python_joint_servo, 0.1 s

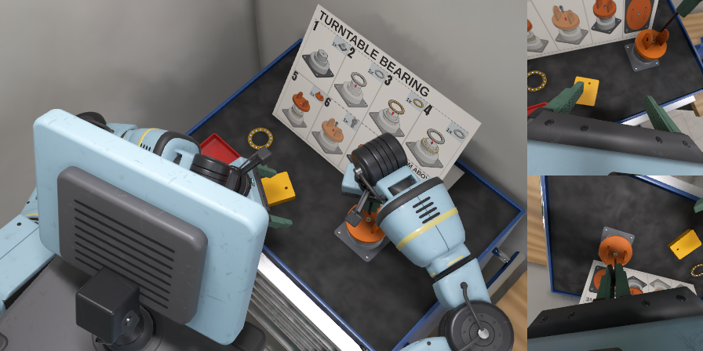R joints 105 36 -84 97 -87 97 -134, 478 -170 168, 6 0 -100, -26 96 -2, 5. L joints 78 28 -68 125 -126 84 45, 415 6 124, 44 -41 -80, -68 -73 0, 106. Torso joints 510. Base. Camera -36 -322 1332, 35 28 -89, 53 -85 -6
right.servo_j([1.835, 0.633, -1.464, 1.700, -1.521, 1.694, -2.335])
right.gripper.move(0.005)
left.servo_j([1.366, 0.482, -1.195, 2.173, -2.207, 1.469, 0.787])
left.gripper.move(0.106)
torso.move(0.510)
base.move(0.000, 0.000, 0.000)

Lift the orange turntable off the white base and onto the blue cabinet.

right.servo_j([1.857, 0.777, -1.430, 1.877, -1.612, 1.620, -2.009])
right.gripper.move(0.000)
left.servo_j([1.365, 0.481, -1.196, 2.171, -2.207, 1.469, 0.787])
